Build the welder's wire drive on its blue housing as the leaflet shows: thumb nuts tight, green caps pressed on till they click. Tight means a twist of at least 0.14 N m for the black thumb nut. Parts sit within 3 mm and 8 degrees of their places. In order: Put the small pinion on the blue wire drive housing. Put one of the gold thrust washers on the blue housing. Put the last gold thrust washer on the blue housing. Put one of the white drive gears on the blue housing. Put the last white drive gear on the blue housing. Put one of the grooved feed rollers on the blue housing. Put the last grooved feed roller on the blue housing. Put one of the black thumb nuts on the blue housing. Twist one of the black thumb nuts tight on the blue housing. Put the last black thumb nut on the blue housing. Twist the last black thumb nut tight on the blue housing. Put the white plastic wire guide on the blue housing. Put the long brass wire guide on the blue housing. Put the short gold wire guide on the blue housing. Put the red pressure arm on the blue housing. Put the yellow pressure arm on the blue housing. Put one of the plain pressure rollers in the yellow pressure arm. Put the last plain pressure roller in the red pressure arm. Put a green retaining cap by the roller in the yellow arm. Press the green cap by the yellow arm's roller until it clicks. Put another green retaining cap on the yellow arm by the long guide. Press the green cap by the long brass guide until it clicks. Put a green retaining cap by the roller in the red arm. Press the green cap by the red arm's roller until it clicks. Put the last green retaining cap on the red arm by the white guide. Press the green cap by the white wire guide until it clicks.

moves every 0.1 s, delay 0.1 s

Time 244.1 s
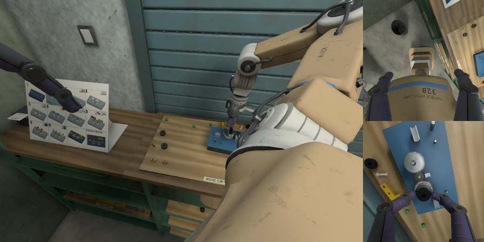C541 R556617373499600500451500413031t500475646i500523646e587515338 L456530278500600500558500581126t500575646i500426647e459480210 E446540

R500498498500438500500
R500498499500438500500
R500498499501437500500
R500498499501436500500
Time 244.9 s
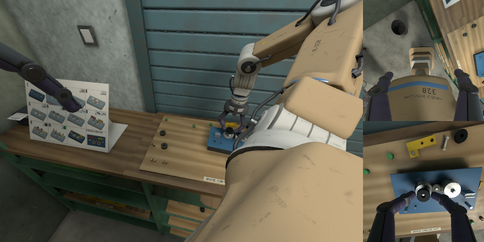C541 R556616373500600500596500471031t500475646i500523646e582509339 L456530278500600500558500581126t500575646i500426647e459480210 E446540

R500498499500437500500t500504500i500495500
R500499498500438500500
R500498499501450500500t500504500
R501498498500471500500t500504500i500495500
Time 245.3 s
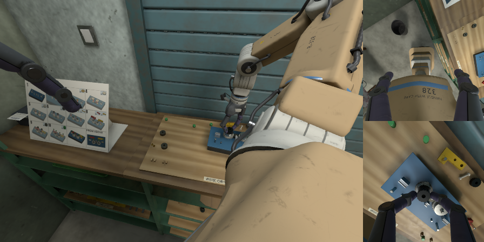C541 R556616373500600500583500556025t500479646i500520647e578506339 L456530278500600500558500581126t500575646i500426647e459480210 E446540

Rt500505500i500501500
Rt500504499i500493498
R500499499t500508497i500486495
R500499499501512500500t500512495i500479492
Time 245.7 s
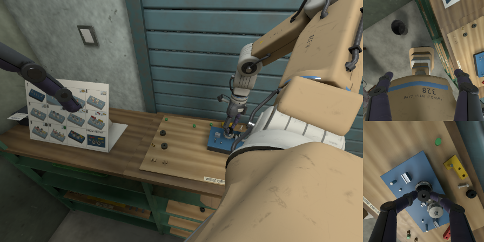C541 R557616373500600500574500568022t500480646i500520647e577505339 L456530278500600500558500581126t500575646i500426647e459480210 E446540

R500498499501535500500
R500498499500554501500t500513495i500480492
R500498498500561501500
R500498498500563500500
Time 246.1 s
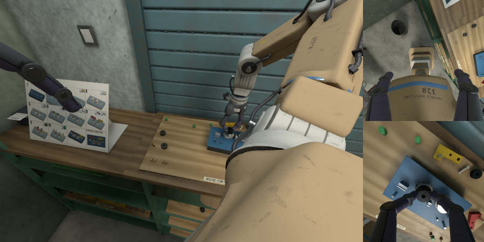C541 R556616373499600500598501520020t500481646i500518646e579506339 L456530278500600500558500581126t500575646i500426647e459480210 E446540

R500498498500500500500
hold
hold
hold
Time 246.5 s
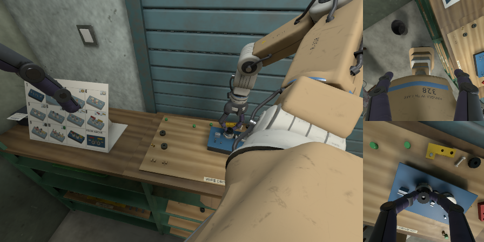C541 R556616373499600501600500508019t500482645i500518646e580507338 L456530278500600500558500581126t500575646i500426647e459480209 E446540

hold
R501499494499501500500
R500498494499511500500t500514494i500477490
R500498494498522499500t500515494
